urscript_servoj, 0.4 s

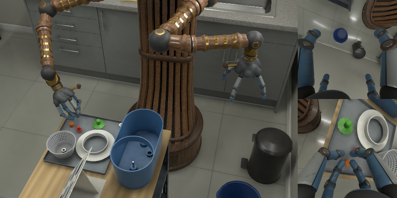R joints 89 73 -117 104 92 -48 36, 556 -414 76, 23 47 -85, 90 -44 0, 28, tips 0 -24 179, 24 0 179, 0 24 179, -24 0 179. L joints -27 89 89 132 -89 -92 -42, 443 480 348, 2 -1 -100, -47 -89 0, 195, tips 0 110 179, 110 0 179, 0 -110 179, -110 0 179. Torso joints 433. Base. Camera 1845 336 1638, -68 -17 -71, -21 98 -3
servoj([1.5521, 1.2746, -2.0443, 1.8142, 1.6116, -0.8307, 0.6204]) # right
rq_move(218) # right
set_thumb([0.000, -0.024, 0.179]) # right
set_index([0.024, 0.000, 0.179]) # right
set_middle([0.000, 0.024, 0.179]) # right
set_ring([-0.024, 0.000, 0.179]) # right
servoj([-0.4717, 1.5497, 1.5564, 2.2974, -1.5452, -1.6104, -0.7377]) # left
rq_move(0) # left
set_thumb([0.000, 0.110, 0.179]) # left
set_index([0.110, 0.000, 0.179]) # left
set_middle([0.000, -0.110, 0.179]) # left
set_ring([-0.110, 0.000, 0.179]) # left
set_torso([0.433])
set_base([0.000, 0.000, 0.0000])

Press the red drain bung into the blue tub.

servoj([1.5683, 1.2544, -2.0691, 1.9056, 1.3266, -0.7188, 1.1136]) # right
set_thumb([0.000, -0.025, 0.178]) # right
set_base([0.000, 0.000, -0.0002])
